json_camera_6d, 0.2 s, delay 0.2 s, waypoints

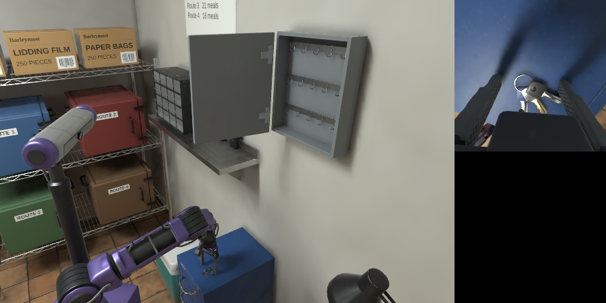R -85 542 1439, 0 91 42, 80 25 -54, 74. Camera 1731, -1 -91 -42
{"arm": {"position": [-0.085, 0.542, 1.439], "rotation": [0.595, -0.336, 0.731, 0.804, 0.247, -0.541], "gripper": 0.074}}

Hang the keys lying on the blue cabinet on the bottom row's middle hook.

{"arm": {"position": [-0.085, 0.544, 1.440], "rotation": [0.607, -0.329, 0.724, 0.795, 0.252, -0.552], "gripper": 0.034}}
